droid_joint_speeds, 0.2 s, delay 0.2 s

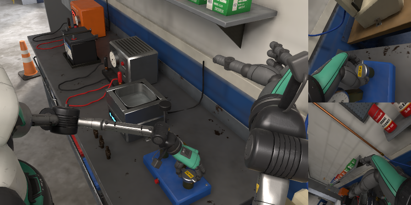R joints 64 55 -19 105 -83 49 -95, 486 -164 1597, 9 99 6, 100 -9 -1, 96, tips 15 -12 123, 21 106 124, 4 106 125, -13 107 122, -28 104 102. L joints 50 30 -61 78 49 -50 -10, 580 91 987, 15 14 -98, -67 74 0, 45, tips 25 -18 124, 22 -79 126, 5 -76 126, -10 -42 56, -22 -42 51. Torso joints 446. Camera 121 -490 1814, 39 72 -57, 88 -48 -1

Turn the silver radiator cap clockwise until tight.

[0.00, 0.00, 0.00, 0.00, 0.00, 0.00, 0.01, 0.00, 0.000, 0.000, 0.000, 0.000, 0.000, 0.000, 0.000, 0.000, 0.000, 0.000, 0.000, 0.000, 0.000, 0.000, 0.000, 0.05, -0.05, 0.04, -0.21, 0.51, -0.08, -0.81, 0.69, -0.018, -0.001, 0.002, 0.005, -0.005, 0.000, 0.000, 0.000, 0.000, 0.000, 0.000, 0.000, 0.000, 0.000, 0.000, 0.000]
